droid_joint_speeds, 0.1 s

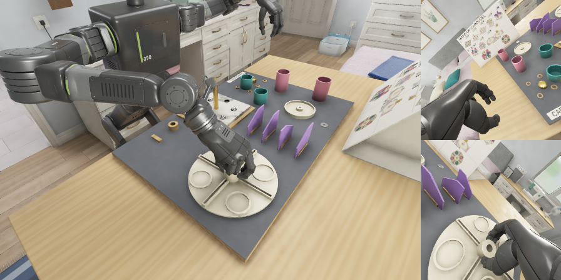R joints 106 45 -104 83 -98 49 -151, 633 -200 932, 1 1 -100, 96 27 1, 32, tips 15 21 124, 24 69 125, 7 68 125, -10 43 56, -22 42 51. L joints 94 96 -57 128 89 -84 32, 358 423 1047, 1 0 -100, -100 -1 -1, 30, tips 15 -25 124, 24 -69 125, 7 -69 125, -10 -40 66, -21 -39 59. Torso joints 230. Base. Camera 841 -497 1341, -51 55 -66, 76 65 -5

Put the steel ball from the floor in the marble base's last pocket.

[0.00, 0.00, 0.00, 0.00, 0.00, 0.00, 0.00, 0.82, -0.010, -0.118, 0.048, 0.000, 0.042, 0.016, 0.005, 0.054, 0.023, 0.000, 0.000, 0.000, 0.000, 0.000, 0.000, 0.00, 0.00, 0.00, 0.00, 0.00, 0.00, 0.00, 0.69, 0.000, 0.000, 0.000, 0.000, 0.000, 0.000, 0.000, 0.000, 0.000, 0.000, 0.000, 0.000, 0.000, 0.000, 0.000, 0.000, 0.000, 0.000, 0.00]
